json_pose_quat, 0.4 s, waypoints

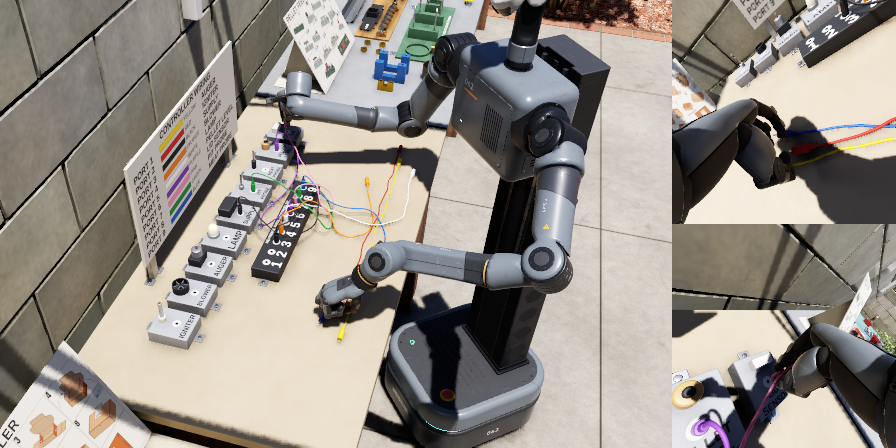R 413 -594 85, -4 -6 -100, -13 -99 7, 2, tips 17 35 124, 24 54 126, 6 54 125, -14 42 56. L 570 157 26, -2 3 -100, -92 40 3, 10, tips 17 -28 108, 26 -65 109, 6 -44 75, -13 -40 67. Base. Camera 1090 1214 1361, -32 -67 -66, -91 41 3
{"right": {"position": [0.413, -0.594, 0.085], "rotation": [0.032, 0.997, -0.066, -0.017], "gripper": 0.002, "thumb": [0.017, 0.035, 0.124], "index": [0.024, 0.054, 0.126], "middle": [0.006, 0.054, 0.125], "ring": [-0.014, 0.042, 0.056]}, "left": {"position": [0.570, 0.157, 0.026], "rotation": [0.002, 0.547, -0.837, -0.019], "gripper": 0.010, "thumb": [0.017, -0.028, 0.108], "index": [0.026, -0.065, 0.109], "middle": [0.006, -0.044, 0.075], "ring": [-0.013, -0.040, 0.067]}, "base": [0.000, 0.000, 0.000]}

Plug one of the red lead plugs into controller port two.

{"right": {"position": [0.413, -0.594, 0.079], "rotation": [0.031, 0.997, -0.066, -0.015], "gripper": 0.000, "thumb": [0.019, 0.055, 0.117], "index": [0.023, 0.042, 0.121], "middle": [0.006, 0.044, 0.120], "ring": [-0.013, 0.042, 0.057]}, "left": {"position": [0.562, 0.152, 0.004], "rotation": [0.010, 0.541, -0.839, -0.059], "middle": [0.006, -0.044, 0.074]}}
